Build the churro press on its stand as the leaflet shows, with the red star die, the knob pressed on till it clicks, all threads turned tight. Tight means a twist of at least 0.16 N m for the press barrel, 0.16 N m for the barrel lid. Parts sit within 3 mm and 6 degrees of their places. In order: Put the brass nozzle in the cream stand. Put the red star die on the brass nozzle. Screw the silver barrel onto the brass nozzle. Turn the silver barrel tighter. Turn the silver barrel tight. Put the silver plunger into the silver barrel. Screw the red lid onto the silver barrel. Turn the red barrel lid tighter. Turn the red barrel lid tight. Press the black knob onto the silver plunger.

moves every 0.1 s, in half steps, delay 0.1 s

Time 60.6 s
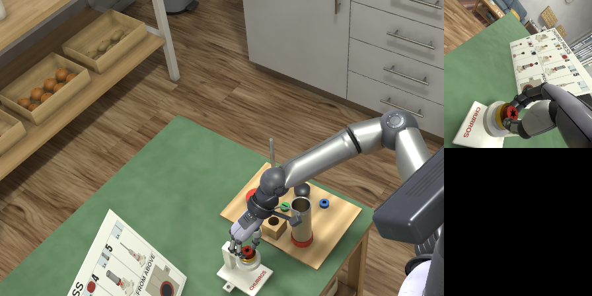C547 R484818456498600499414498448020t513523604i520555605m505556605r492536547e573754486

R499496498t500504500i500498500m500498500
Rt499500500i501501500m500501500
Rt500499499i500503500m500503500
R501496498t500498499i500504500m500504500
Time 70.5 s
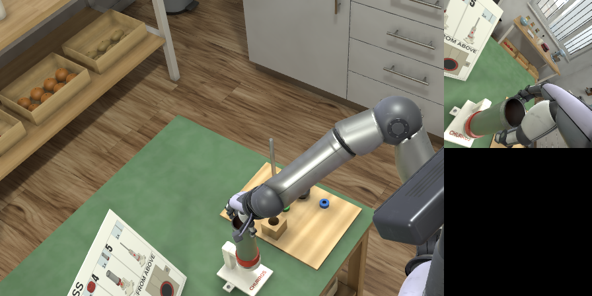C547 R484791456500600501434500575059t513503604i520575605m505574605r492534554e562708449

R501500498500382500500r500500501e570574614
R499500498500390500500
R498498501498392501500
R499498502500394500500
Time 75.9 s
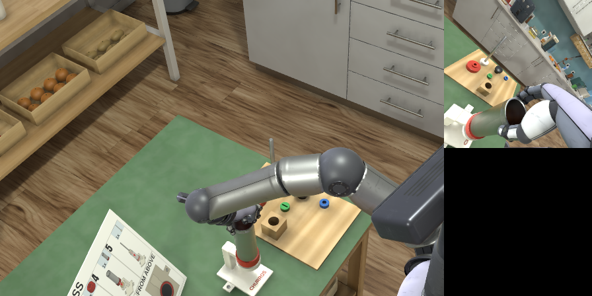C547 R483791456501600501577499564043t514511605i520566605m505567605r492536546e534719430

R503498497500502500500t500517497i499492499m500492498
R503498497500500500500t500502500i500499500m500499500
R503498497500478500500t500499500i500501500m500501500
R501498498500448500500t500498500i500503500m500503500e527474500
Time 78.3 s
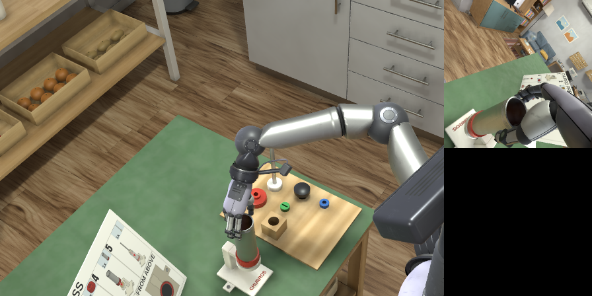C547 R484791457501600500461500408059t513503605i520575605m505575605r492533555e565743481

R501498496498398501500
R501498496500434500500
R503498495500466500500
R503498497502488499500
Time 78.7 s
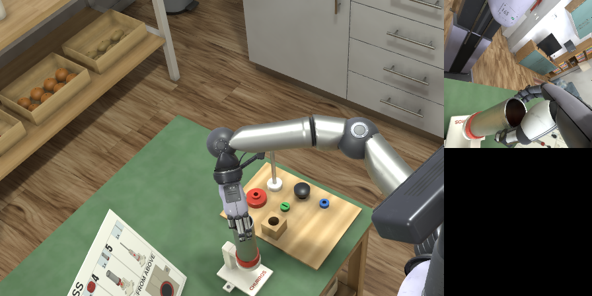C547 R483791456501600499517499402059t513503605i520575605m505575605r492533555e550747475

hold
hold
R499500498500498500500t499499500i499499500m501499500
R499500496500490500500t499504500i499495500m501495500
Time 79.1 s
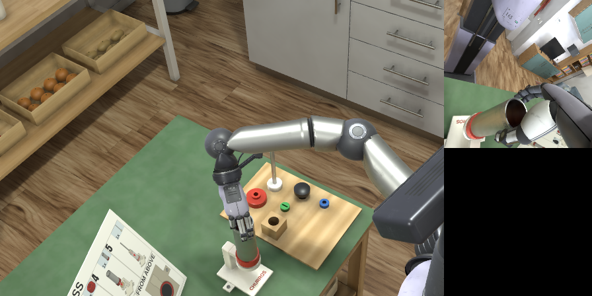C547 R484791456501600499520499402059t513503605i520575605m505575605r492533555e549747475

R499498496500480500500
Ri500495500m500495500
R499498498502490499500t500503500i500495500m500495500
Rt500503500i500495500m500495500
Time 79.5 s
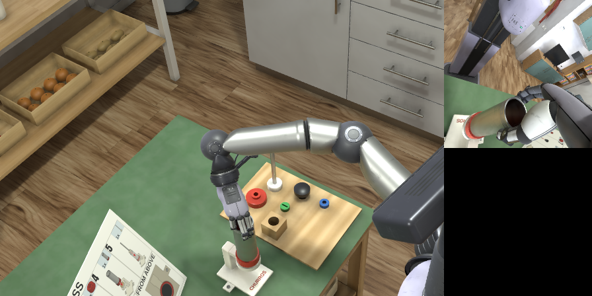C547 R483791456501600499529499404051t512507605i520570605m506570605r492533555e546747473

Rt500503500i501500500m500499500
R501500498t500503500i500501500
R502500499500504500500t501503500i500498500m500497499
R501500498500524500500t501514498i499491499m499491498r500501498
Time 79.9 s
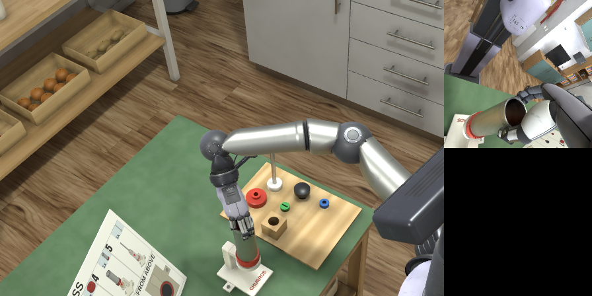C547 R483791456501600500530499404048t512509605i520570605m506569606r492533555e546747473

R501498498501550502500t502524495i499486498m499485496r500500497
R502498499501588502500t502527494i499485498m499484496
R502498499501616502500t502529493i499484498m500483496r500500498
R502498499500634500500r500500498e613482541
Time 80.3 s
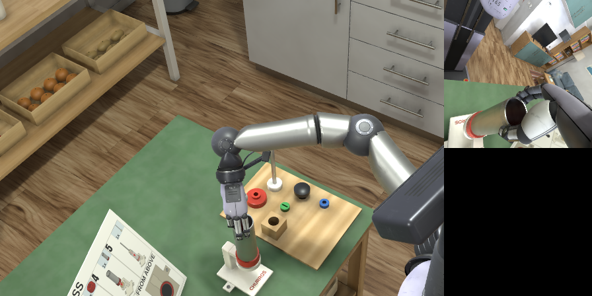C547 R483791456501600500494500400044t512511604i521567605m505567605r492534552e553746477

R501498498501638502500i498484497r500500498
R501498498499636502500t503528493r500500498
R501498498499630502500
R501498496499620502500t504528493r500500498
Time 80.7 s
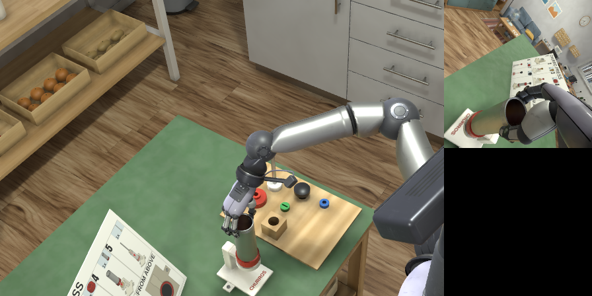C547 R483791456501600500422501437043t511511604i521567605m505567605r492534550e571741482

R499500496501614502500
R501500496501610502500
R501498498501610502500r500501499
R501498498500610500500
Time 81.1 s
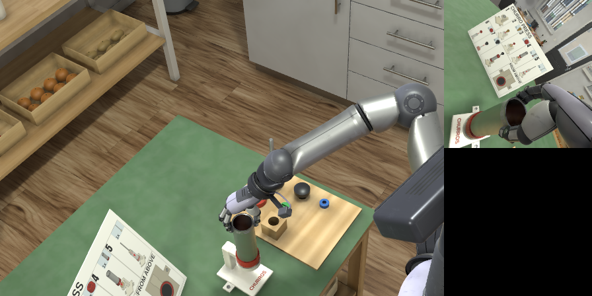C547 R483792456500600500400500510043t511511604i521566605m505567605r492534548e573717467

R502498499502616499500e433406336
R502498499502626499500
R502498499502636501500t505529493r499501499
R502498499502640501500e414498390
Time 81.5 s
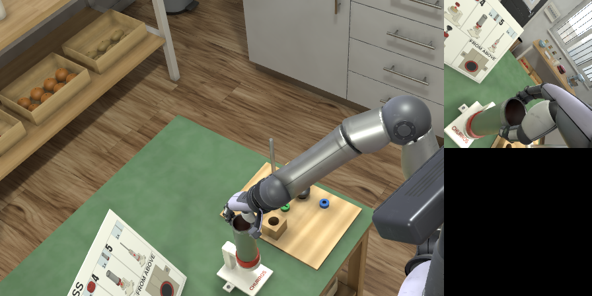C547 R483792456500600499426501567043t512511604i521566605m505567605r492535548e565705446

R501498498504642501500
R499498498502640499500e411538441
R499498498502640499500
R499498498500640500500e414562480
